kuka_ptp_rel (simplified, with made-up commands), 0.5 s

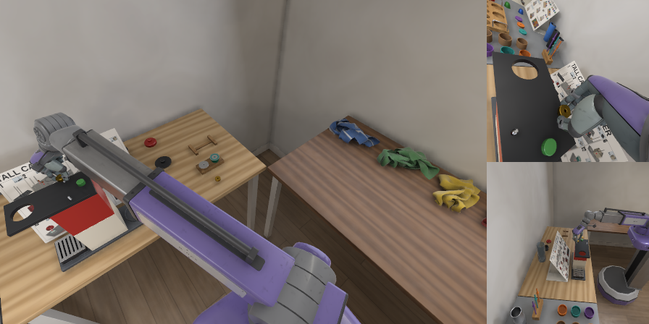R joints -25 99 178 14 -64 -22, 710 364 316, 0 1 -100, 71 71 0, 18, tips 15 28 122, 24 62 123, 6 62 123, -8 29 64, -17 31 57. Torso joints 717. Base. Camera 22 130 894, 55 -36 -75, -55 -84 0

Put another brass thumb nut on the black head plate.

PTP_REL {A1 -0.03, A2 -0.50, A3 -0.2, A4 0.05, A5 0.50, A6 -0.10}
GRIP(3.1)
SET_thumb({thumb_x 0.9, thumb_y 2.1, thumb_z -1.5})
SET_middle({middle_x -0.2, middle_y -1.2, middle_z -1.0})
